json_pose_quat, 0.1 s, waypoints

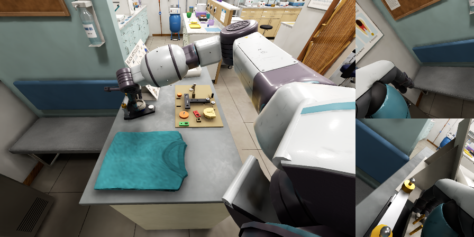R 772 -353 59, 1 -1 -100, 74 -67 2, 67, tips 21 15 153, 34 102 155, 9 103 154. L 720 175 467, 1 0 -100, -100 0 -1, 119, tips 22 14 152, 30 -130 154, 6 -130 154. Base. Head -47 45. Camera 167 -59 573, 48 -51 -71, -73 -68 0
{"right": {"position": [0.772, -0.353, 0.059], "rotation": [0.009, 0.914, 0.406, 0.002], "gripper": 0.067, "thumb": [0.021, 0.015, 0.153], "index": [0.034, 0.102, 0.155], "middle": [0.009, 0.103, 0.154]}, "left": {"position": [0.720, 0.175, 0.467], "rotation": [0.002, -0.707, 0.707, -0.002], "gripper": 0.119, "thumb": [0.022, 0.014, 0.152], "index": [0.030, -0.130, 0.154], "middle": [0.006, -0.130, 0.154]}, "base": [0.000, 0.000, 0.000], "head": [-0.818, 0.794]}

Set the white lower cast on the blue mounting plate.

{"right": {"position": [0.772, -0.351, 0.057], "rotation": [0.002, 0.915, 0.403, -0.005], "gripper": 0.052, "thumb": [0.023, 0.037, 0.150], "index": [0.032, 0.091, 0.154], "middle": [0.009, 0.091, 0.152]}, "left": {"position": [0.721, 0.174, 0.466], "rotation": [0.000, -0.707, 0.707, 0.000]}, "head": [-0.809, 0.787]}
